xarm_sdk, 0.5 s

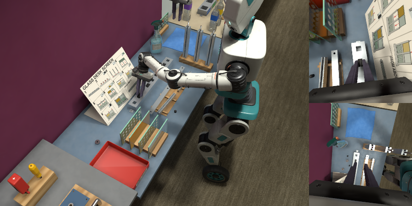R 440 -291 1119, 0 0 -100, -97 26 0, 28. L 588 107 787, 8 33 -94, 96 -26 -1, 17. Base. Camera 192 1218 2108, 16 -62 -77, -97 -25 -1
right.set_servo_cartesian([440.0, -290.8, 1119.4, 180.0, 0.1, -104.8])
right.set_gripper_position(187)
left.set_servo_cartesian([587.7, 107.0, 786.5, -179.5, -20.1, 74.6])
left.set_gripper_position(114)
base.move(0.0, 0.0, 0.0)

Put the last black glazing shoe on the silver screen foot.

right.set_servo_cartesian([439.9, -290.7, 1119.5, 180.0, 0.1, -104.8])
left.set_servo_cartesian([587.6, 107.3, 782.0, -179.7, -20.0, 74.6])
left.set_gripper_position(0)
base.move(-0.1, 0.0, 0.0)
